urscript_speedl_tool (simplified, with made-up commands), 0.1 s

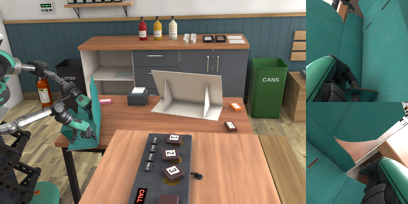R -383 754 1185, 0 100 0, 97 0 24, 70, tips 15 -12 123, 15 102 125, 6 44 75, -10 40 67, -21 39 60. L -410 780 1496, 48 87 7, -49 20 85, 0, tips 14 -35 106, 20 -49 106, 6 -46 61, -10 -43 56, -22 -42 51. Base. Camera 814, -2 43 90, 100 5 0

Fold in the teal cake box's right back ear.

right: speedl(in_tool([0.090, 0.077, 0.013, 0.04, 0.02, 0.30]), a=5)
right: rq_move(70)
right: set_thumb([0.000, 0.000, 0.000])
right: set_index([0.000, 0.000, 0.000])
right: set_middle([0.000, 0.000, 0.000])
right: set_ring([0.000, 0.000, 0.000])
right: set_little([0.000, 0.000, 0.000])
left: speedl(in_tool([0.000, 0.000, 0.000, 0.00, 0.00, 0.00]), a=5)
left: rq_move(255)
left: set_thumb([0.000, 0.000, 0.000])
left: set_index([0.000, 0.000, 0.000])
left: set_middle([0.000, 0.000, 0.000])
left: set_ring([0.000, 0.000, 0.000])
left: set_little([0.000, 0.000, 0.000])
set_base([0.000, 0.000, 0.00])
